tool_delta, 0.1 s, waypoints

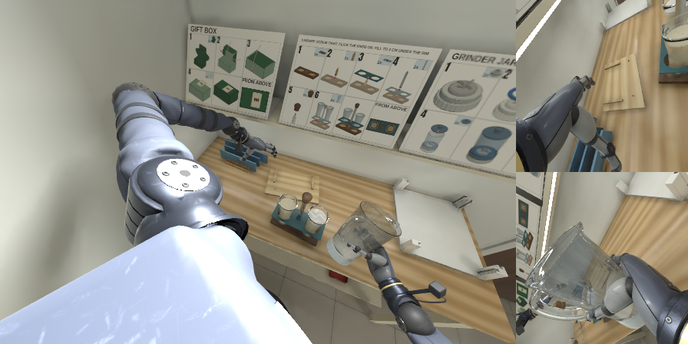R 329 584 206, -67 -5 74, 66 42 62, 96, tips 14 -9 123, 20 111 121, 3 106 125, -13 105 122, -29 105 102. L -1 590 569, 0 100 0, -98 0 -19, 96, tips 15 36 106, 21 -130 107, 4 -131 108, -13 -131 105, -31 -124 85. Base. Head 55 50. Camera 775, 0 77 64, 100 0 0

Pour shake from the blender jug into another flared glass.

R513547498486497482491t502547501i500474506m501482500r501494501l500498501 L501500500500500500500t501500500m500500500r500500499l500499499 B500500500 E499500
